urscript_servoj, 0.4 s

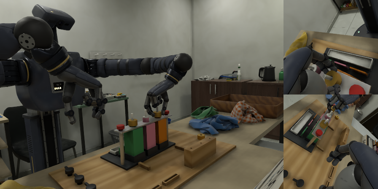R joints 98 51 -89 82 122 -74 -52, 568 -226 1029, 0 0 -100, 17 99 0, 50, tips 15 14 124, 23 79 126, 6 79 125, -10 41 66, -21 39 59. L joints 89 26 -87 60 125 -99 -98, 559 131 960, 0 -1 -100, 72 70 -1, 24, tips 15 -27 124, 25 -65 125, 5 -66 125, -10 -43 55, -22 -42 51. Torso joints 645. Base. Camera 1003 -551 1153, -60 79 -14, 80 60 -5
servoj([1.7187, 0.8949, -1.5555, 1.4244, 2.1346, -1.2929, -0.8993]) # right
rq_move(122) # right
set_thumb([0.015, 0.014, 0.124]) # right
set_index([0.023, 0.079, 0.126]) # right
set_middle([0.006, 0.079, 0.125]) # right
set_ring([-0.010, 0.041, 0.066]) # right
set_little([-0.021, 0.039, 0.059]) # right
servoj([1.5602, 0.4504, -1.5178, 1.0429, 2.1830, -1.7229, -1.7145]) # left
rq_move(192) # left
set_thumb([0.015, -0.027, 0.124]) # left
set_index([0.025, -0.065, 0.125]) # left
set_middle([0.005, -0.066, 0.125]) # left
set_ring([-0.010, -0.043, 0.055]) # left
set_little([-0.022, -0.042, 0.051]) # left
set_torso([0.645])
set_base([0.000, 0.000, 0.0000])

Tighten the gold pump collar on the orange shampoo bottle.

servoj([1.7157, 0.8963, -1.5566, 1.4278, 2.1331, -1.2888, -0.8998]) # right
rq_move(121) # right
set_ring([-0.010, 0.041, 0.065]) # right
servoj([1.5613, 0.5202, -1.5271, 1.1377, 2.1958, -1.5889, -1.5470]) # left
rq_move(176) # left
set_thumb([0.015, -0.023, 0.124]) # left
set_index([0.025, -0.068, 0.126]) # left
set_middle([0.005, -0.070, 0.125]) # left
set_torso([0.647])
set_base([0.000, 0.000, -0.0001])
